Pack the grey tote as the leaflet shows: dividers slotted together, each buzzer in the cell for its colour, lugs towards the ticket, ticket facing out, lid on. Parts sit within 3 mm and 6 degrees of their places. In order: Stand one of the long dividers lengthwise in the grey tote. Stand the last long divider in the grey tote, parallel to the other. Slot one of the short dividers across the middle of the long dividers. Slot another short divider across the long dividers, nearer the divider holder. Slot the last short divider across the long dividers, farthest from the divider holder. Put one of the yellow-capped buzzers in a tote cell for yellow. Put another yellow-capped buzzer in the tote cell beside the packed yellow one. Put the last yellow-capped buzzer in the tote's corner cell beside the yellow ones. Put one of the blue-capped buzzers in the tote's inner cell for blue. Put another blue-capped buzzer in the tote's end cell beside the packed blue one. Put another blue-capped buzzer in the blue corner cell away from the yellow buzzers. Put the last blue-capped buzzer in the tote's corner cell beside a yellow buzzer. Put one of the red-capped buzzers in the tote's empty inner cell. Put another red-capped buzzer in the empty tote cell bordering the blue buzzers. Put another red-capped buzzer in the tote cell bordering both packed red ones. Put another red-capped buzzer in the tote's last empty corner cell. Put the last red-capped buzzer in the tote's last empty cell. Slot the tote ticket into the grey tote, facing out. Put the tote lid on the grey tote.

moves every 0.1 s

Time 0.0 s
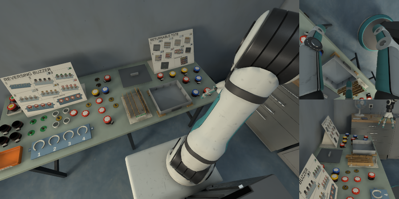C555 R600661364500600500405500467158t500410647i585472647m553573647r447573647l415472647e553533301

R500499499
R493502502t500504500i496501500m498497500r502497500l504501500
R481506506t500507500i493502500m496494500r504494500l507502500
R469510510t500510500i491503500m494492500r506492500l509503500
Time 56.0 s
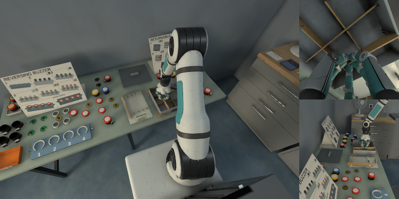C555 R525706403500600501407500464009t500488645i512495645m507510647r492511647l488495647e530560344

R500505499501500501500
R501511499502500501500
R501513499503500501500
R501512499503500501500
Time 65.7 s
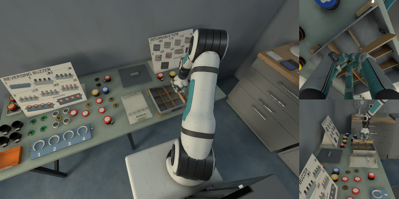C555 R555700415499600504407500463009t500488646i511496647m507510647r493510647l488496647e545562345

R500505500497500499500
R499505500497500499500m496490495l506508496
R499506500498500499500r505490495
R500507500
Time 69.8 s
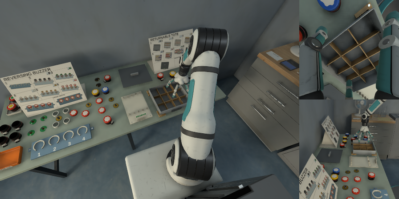C555 R555695415500600500407500463158t500412647i608465633m551570648r449571648l391465633e545561344

Ri506498495l496499496
Ri502499498l496499496
Ri504499496
Rl498499498 B502499500
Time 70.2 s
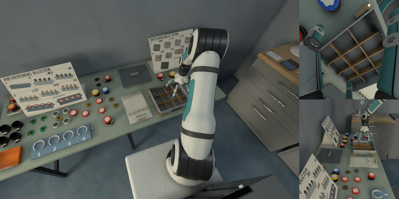C555 R555695415500600500407500463158t500409646i611464631m552572647r447573647l390464632e545561344

Rl498499498 B510494500
B520488500
R501501502500500500500l496499496 B529483500
B536479500
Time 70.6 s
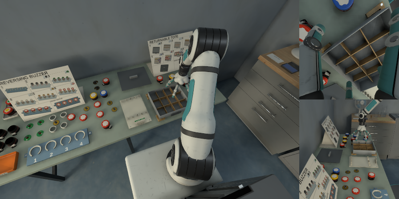C555 R555695416500600500407500463158t500409646i613464629m552572647r447573647l391464632e544561342

B542476500
B544474500
B544475501
B541477501
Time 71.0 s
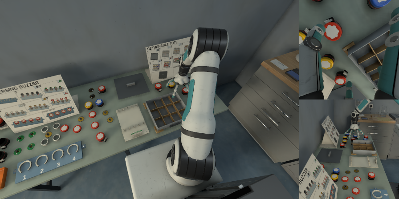C555 R555696415500600500407500463158t500409646i613464629m552572647r447573647l390464632e544561341

B535479500
B528483500
B519489500
B509495500
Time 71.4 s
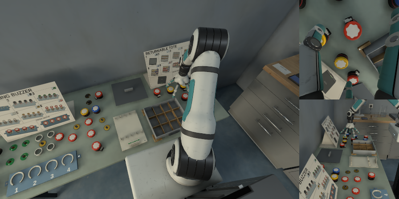C555 R555696414500600500407500463158t500409646i613464629m552572647r447573647l390464632e544561342

hold
hold
hold
hold
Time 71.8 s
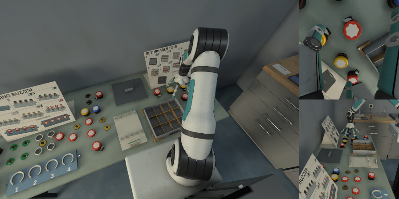C555 R555695415500600500407500463158t500409646i613464629m552572647r447573647l390464632e545561344

hold
hold
hold
R487499496500501500500t500504500m499498500r502498500l497499497
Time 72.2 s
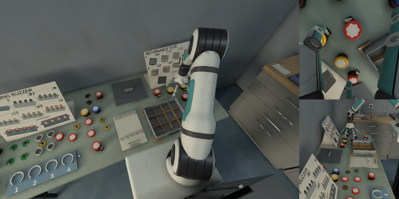C555 R555695415500600500407500463158t500410646i613464629m552572647r447573647l390464632e545561344

R473500493t500507500m496495500r504495500
R460500489500502500500t500510500m495493500r505492500
R452499487500503500500t500510500m494492500r506492500
R448500486t500509500m494492500r506492500
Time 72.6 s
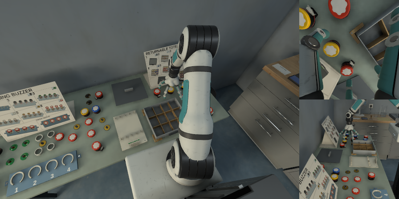C555 R536696411500600500406500466140t500422647i613464629m546563647r454563647l390464632e537558342

R448500486500502500500t500507500m494492500r506492500
R448500487500503500500t500506500m494491500r506491500
R448500487500503501500t500506500m494491500r506491500
R449500487500502501500t500506500m494491500r507491500
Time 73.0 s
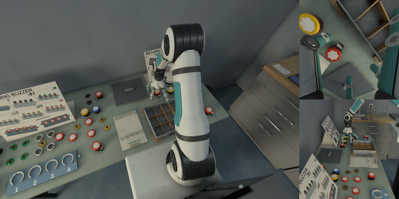C555 R513696405500600500405500470117t500431647i613464629m538552647r461553647l390464632e525556340

R449500486500502501500t500507500m493491500r507491500
R449500487500503501500t500508500m493491500r507491500
R449499487500503500500t500508500m493491500r507491500
R449500487500502500500t500508500m493491500r507490500
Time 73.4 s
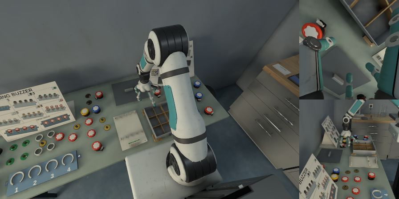C555 R490696400501600500403501474093t500440647i613464629m530542647r470542647l390464632e514556337

R449500487500502501500t500508500m493491500r507490500
R449500487500503501500t500509500m494491500r506491500
R449500487500503501500t500510500m497495500r503496500
R449500487500502501500t500510500m498497500r502497500
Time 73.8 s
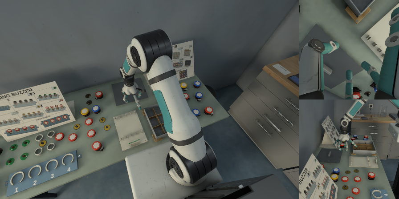C555 R466697394501600500402501478071t500452647i613464629m524533647r476533647l390464632e502559335

R449500487500502501500t500510500
R450500486500502501500t500502499i499500501m498497499r502497499l498499498
R450499487500503501500t500500499i496501503l499500499
R449500487500503500500t500503500i500499500m499500500r500499500l497499497
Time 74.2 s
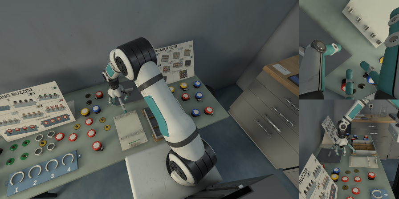C555 R444697389501600500402501482063t500457646i611464631m522531646r478531646l391465633e491563331

R449500487500502500500t500503500i500500501m499499500r501499500l498499498
R450500487500502501500i498501502l498499498
R450500487500503501500i500500499m501501500r499501500l497499497
R449500487500503501500t500501500i503499498m501501500r499501500l496499496
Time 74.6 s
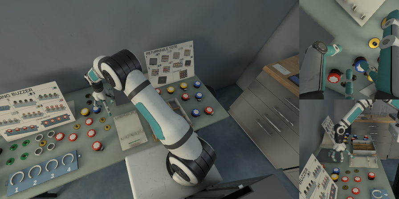C555 R420698383501600500401501486062t500460646i608465633m522531647r478531646l390464632e480571328

R449499487500502501500i502499498
R449499487500502501500i503499497
R450500487500503501500
R451500488
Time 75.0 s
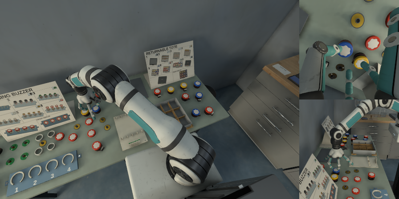C555 R398698378501600500401501490062t500461646i612463630m523531647r477531646l390464632e470583325

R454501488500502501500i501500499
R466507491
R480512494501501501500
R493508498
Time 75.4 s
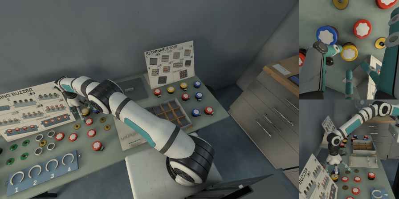C555 R384702374501600500400501492062t500461646i612464629m523531647r477531646l390464632e463598323

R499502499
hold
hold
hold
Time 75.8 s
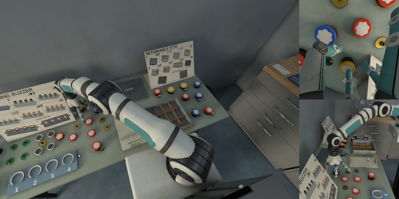C555 R384702374500600500400500492062t500461646i613463629m523531647r477531646l390464632e463598323

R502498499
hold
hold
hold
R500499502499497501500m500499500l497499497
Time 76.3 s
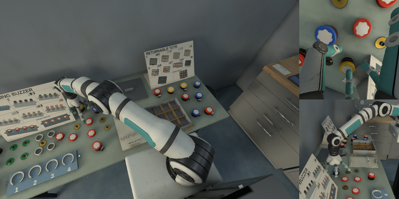C555 R384702374500600500400500492062t500461646i613463629m523531647r477531646l390464632e463598323

R499499504499493503500t500501500i498501502m499498500r501499500l499500499
R498499505499491505500t500500501i501500500m499500500r500500501l497499497
R497499505500490506500t500501500i499500501m499499500r501499500l498499498
R497499506500490506500i500500499m500501500r500501500l496499496
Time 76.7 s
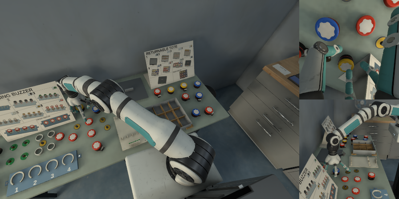C555 R382702377494600499402494479061t500461647i613464629m522531647r477531647l390464632e464598324

R497499506500490505500
R496499505500490505500i503499497m501501500
R496499505500489506500i502499498l498499498
R497499506500489506500
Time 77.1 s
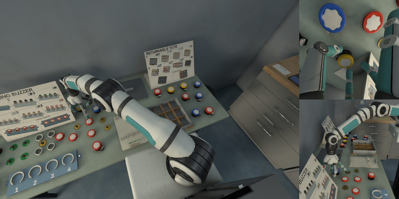C555 R380702379486599497408486463061t500462646i610464632m522531647r478532647l390465632e465599326

R497499506500490506500i504499496r500499500
R497499506501490506500i504499496l497499497
R496499505501490506500
R496499505501490506500l497499497
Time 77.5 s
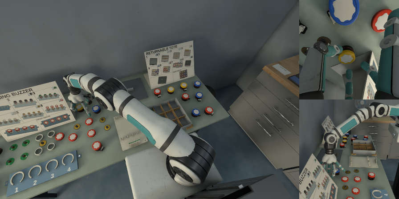C555 R377703382478597495416479449061t500462646i610464632m523531647r477531647l390464631e466601328

R497499505502490506500i503499497
R498499505502492505500
R498499504501494504500
Ri504499496
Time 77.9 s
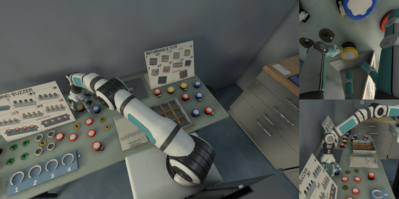C555 R375703384472596494425474439061t500462646i610464632m523531647r478531647l389464631e467602330

R501499499500499501500
hold
hold
R500506499
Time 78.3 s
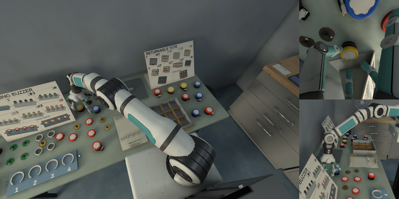C555 R375703384471596493426474438061t500462646i611464631m523531647r478531647l389464631e467602330

R498514498
R497516498
R497513498
R498511498
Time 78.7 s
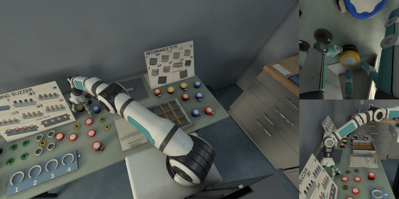C555 R374709384471596493426474438061t500462646i611464631m523531647r478531647l389464631e466610330

R498510498
R499506499
R501501499
hold
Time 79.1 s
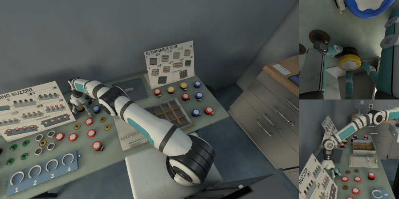C555 R373713384471596493426474438061t500462646i611464631m523531647r478531647l389464631e466614330

Ri502499498m499499500r501499500
Rt500504501m497496500r503496500
Rt500507500
Rt500504500m497496500r503496500
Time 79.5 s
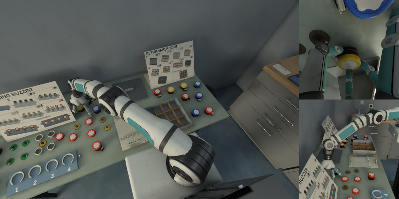C555 R373713384471596493426474438054t500465647i612464630m521529647r479528647l389464631e466614330

Rt500500499m497496500r500499500
Rt500501500m500499500r501499500
Rt500504499i499500500m500499499r502498499l500500499
Ri498500501l501500501
Ri498500501m499499499
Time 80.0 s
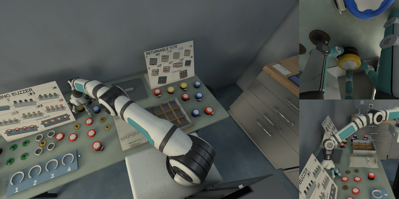C555 R373713384471596493426474438052t500466647i609465633m520527646r480528647l391464633e466614330

Rr501497499l500500499
Ri502500498l501500500
Rl501500501
R504494497l503501502
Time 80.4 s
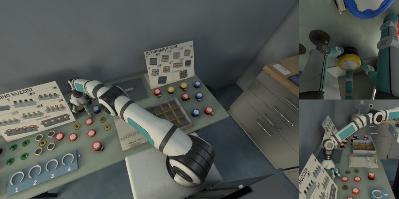C555 R373713384471596494426474438052t500466647i605466636m520527646r480528647l391464633e466614330

R507491493
R512493487
R517497482
R518498481
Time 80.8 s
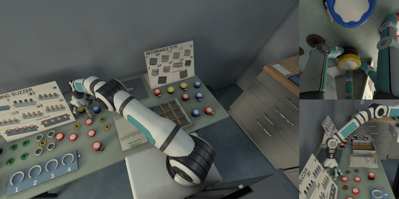C555 R377711379471595494426473438052t500466647i605466636m520527646r480528647l395466635e466601328

R517499483
R511503489
R505505495t500502500i503499497r501498500
R502504499t500501500i501500499m500499500r500499500
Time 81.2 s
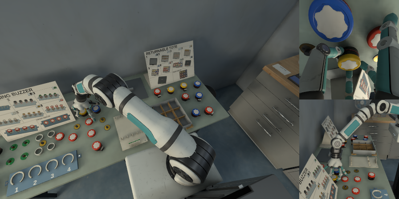C555 R381712374471596494426473438052t500466647i604466637m520527646r480528647l395466635e467594327

Rt500499500i501500500m500501500r500501500
Rm501501500
Rt500499500m501501500r499501500
Rt500499500i501500500m501501500
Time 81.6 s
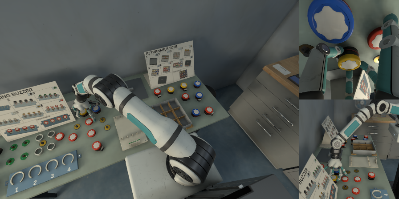C555 R381713374471596494426474438055t500465647i604466637m521528646r479529647l395466635e467595327

Rt500497500i499500501m502503500r498502500
Ri502499498m501502500l498499499
Ri505498496m501502500l495499497
Rt500499500i507497494l495498496
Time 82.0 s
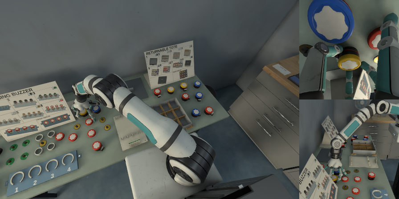C555 R381713374471596494426474438060t500462647i606466636m522531646r478531647l391464632e467595327

Rl496499497
hold
Ri503499497l496499496
Rl497499497
Ri502500498
R502497499i503499497l497499497
